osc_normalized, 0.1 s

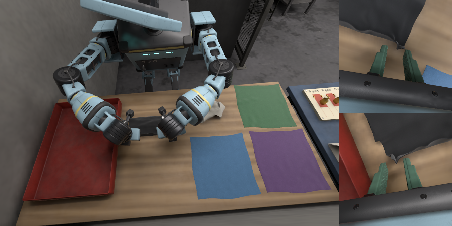R 558 -151 898, -31 0 -95, 11 99 -4, 30. L 561 34 898, -30 0 -95, -11 99 3, 30. Base. Camera 862 28 1597, -51 1 -86, 8 100 -4

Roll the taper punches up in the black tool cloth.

[-0.005, -0.004, 0.036, -0.014, -0.080, -0.058, 0.46, -0.002, -0.001, 0.033, 0.012, -0.067, 0.059, 0.46, 0.000, 0.000, 0.000]
